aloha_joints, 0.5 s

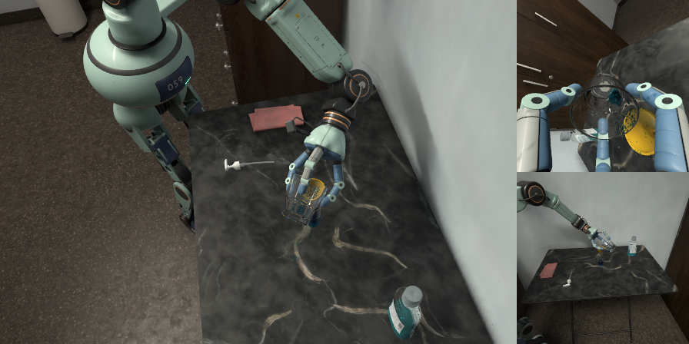R joints -4 62 64 -75 72 -51, 648 -181 911, 12 -91 -40, -7 40 -91, 71, tips 0 -43 146, 39 24 146, -36 22 146. Torso joints 281. Camera 938 -611 1692, -42 43 -80, 80 59 -10
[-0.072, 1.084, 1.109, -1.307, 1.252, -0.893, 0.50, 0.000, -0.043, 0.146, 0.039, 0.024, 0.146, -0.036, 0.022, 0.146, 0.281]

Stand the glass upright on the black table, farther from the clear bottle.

[-0.021, 1.005, 1.123, -1.102, 1.109, -1.063, 0.40, 0.000, -0.030, 0.144, 0.020, 0.012, 0.141, -0.020, 0.012, 0.142, 0.281]
